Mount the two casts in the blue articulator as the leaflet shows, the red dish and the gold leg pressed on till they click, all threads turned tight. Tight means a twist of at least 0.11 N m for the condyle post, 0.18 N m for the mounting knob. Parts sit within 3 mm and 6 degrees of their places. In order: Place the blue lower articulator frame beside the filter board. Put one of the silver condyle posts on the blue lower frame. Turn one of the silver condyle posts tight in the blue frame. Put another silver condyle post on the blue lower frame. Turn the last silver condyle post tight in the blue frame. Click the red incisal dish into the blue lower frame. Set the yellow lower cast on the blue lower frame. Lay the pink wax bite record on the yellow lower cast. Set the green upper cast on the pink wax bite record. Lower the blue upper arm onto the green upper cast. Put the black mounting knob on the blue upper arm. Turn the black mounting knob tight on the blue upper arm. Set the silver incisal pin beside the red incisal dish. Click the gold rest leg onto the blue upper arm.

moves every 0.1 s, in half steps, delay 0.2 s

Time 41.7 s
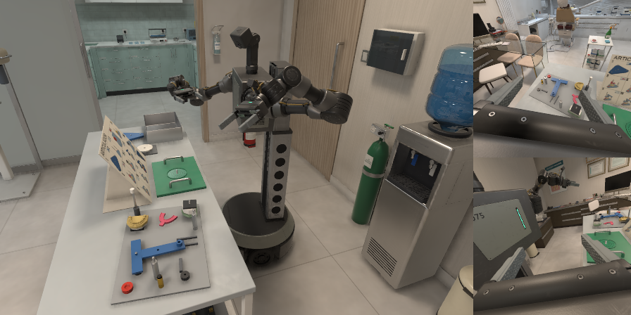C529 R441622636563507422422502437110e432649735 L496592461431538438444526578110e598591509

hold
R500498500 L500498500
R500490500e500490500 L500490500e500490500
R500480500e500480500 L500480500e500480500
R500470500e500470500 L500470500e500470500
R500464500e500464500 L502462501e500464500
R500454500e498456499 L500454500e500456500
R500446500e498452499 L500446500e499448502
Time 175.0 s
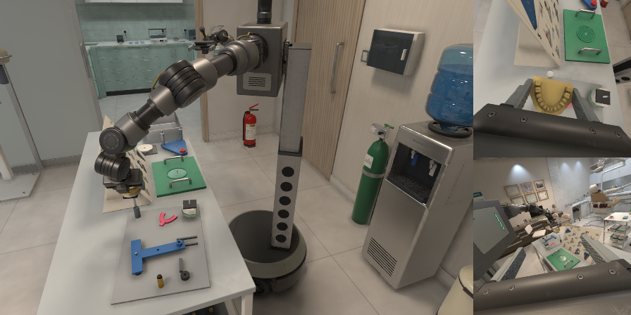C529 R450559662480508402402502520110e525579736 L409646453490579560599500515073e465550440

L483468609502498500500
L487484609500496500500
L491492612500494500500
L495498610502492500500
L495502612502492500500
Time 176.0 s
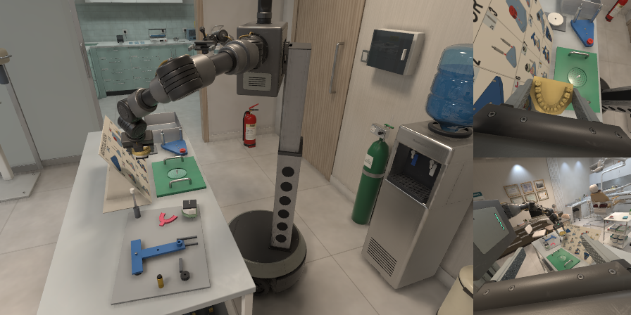C529 R450559662480508402402502520110e525579736 L404636506485579559597500524073e463546441

L504518609500484500500
L506520609500484500500e440522551
L508522610502484500500e437524559
L509524610502484500500e436528567
L510526606500484500500
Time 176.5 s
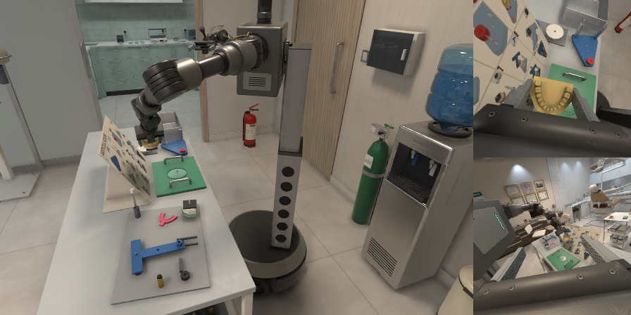C529 R450559662480508402402502520110e525579736 L405641537477579557592500538073e450551451

L510526606500486500500
L514528604500488500500
L514530604500488500500
L514532604500490500500e455544597
L514534604500492502500e458540602
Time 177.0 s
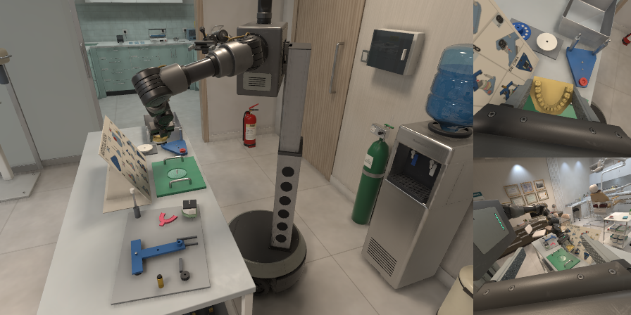C529 R450559662480508402402502520110e525579736 L408648564470579554587499550073e435560470

L517534601500494502500
L519538601500494500500
L519542601
L517544595500498500500
L518546589
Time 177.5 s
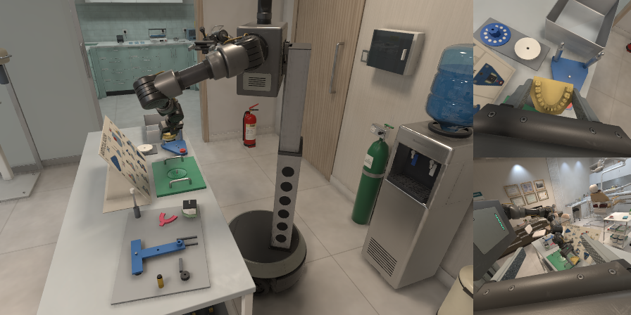C529 R450559662480508402402502520110e525580736 L412658591466579551583500555073e426571495

L518548573
L514548554e511536560
L507542527e512528538
L503536510e510522519
L502524500e507516507
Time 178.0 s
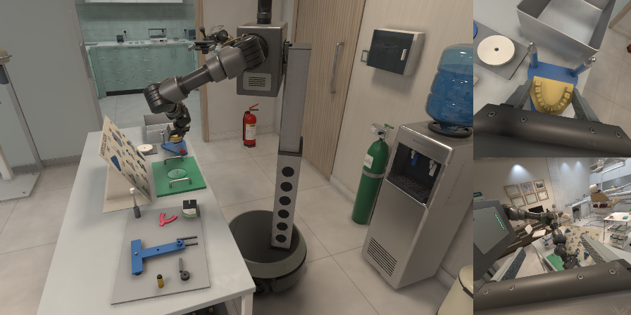C529 R450559662480508402402502520110e525579736 L416669609466579551583500556073e426583517

Le502506502
hold
hold
hold
L500502500
L500504498
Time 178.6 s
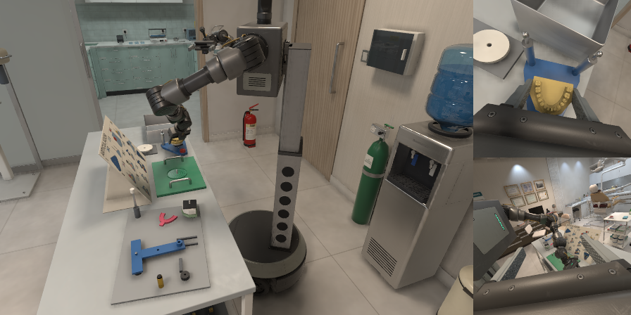C529 R450559662480508402402502520110e525579736 L416675610466579551583500556073e428586520

L500508498
L500510500
L502510500
L502510500
L500510498
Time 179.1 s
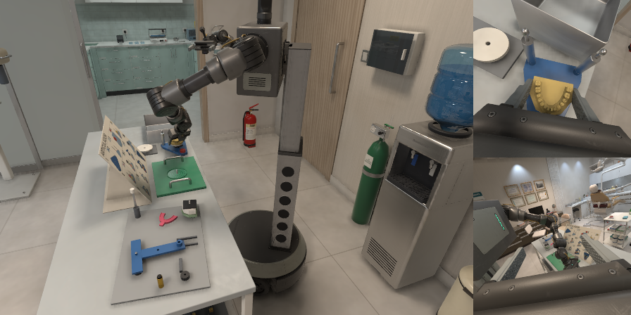C529 R450559662480508402402502520110e525579736 L416676610466579551583500556073e428587520

L500510500
L500506500
hold
hold
L500502500500500500512
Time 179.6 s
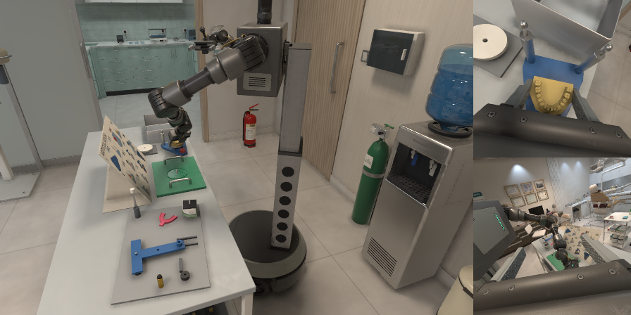C529 R450559662480508402402502520110e525579736 L416679610466579551583500556073e429589520

hold
hold
hold
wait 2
L505488494
L510470485
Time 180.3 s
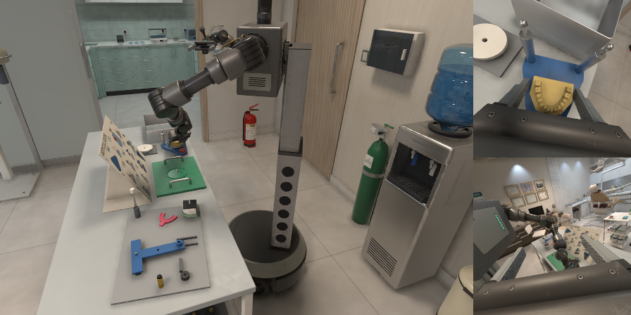C529 R450559662480508402402502520110e525580736 L416679610466579551583500556085e429589520

L515452474500496498500
L518442464501490492500
L520442450500482486500
L518448432500474482500
L518460417499470478500e495464439
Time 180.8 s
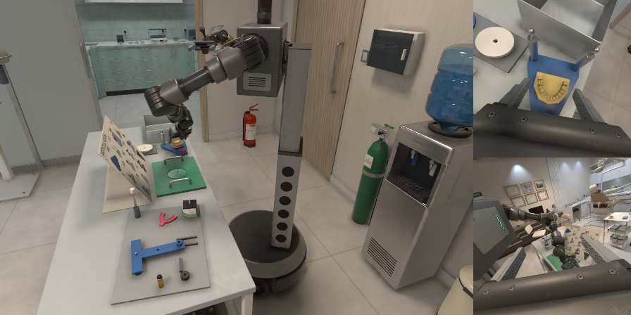C529 R450559662480507402402502520110e525579736 L418672607466579551582499557085e427585514

L514468411499468478500e499464439
L513474409499466478500e503468438
L511480405498464480500e507472436
L511484403498464480500e509470437
L509486404498466480500
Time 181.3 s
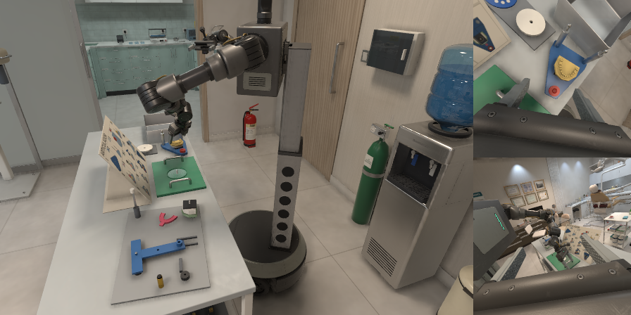C529 R450559662480507402402502520110e525579736 L423660586468585542562485577085e427576498

L509488402496466479500
L509492402496464481500
L509494402496462483500
L509494402496464483500
L509494400496464483500
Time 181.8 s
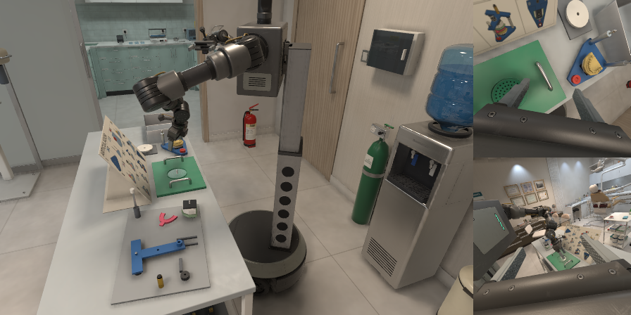C529 R450559662480508402402502520110e525579736 L425656564472590532536479591085e430569481

L507496402496464485500e533472441
L507498402495462487500e535472442
L507500404495462487500e537474444
L509502402495462487500e543478445
L507500402495462489500e546480447
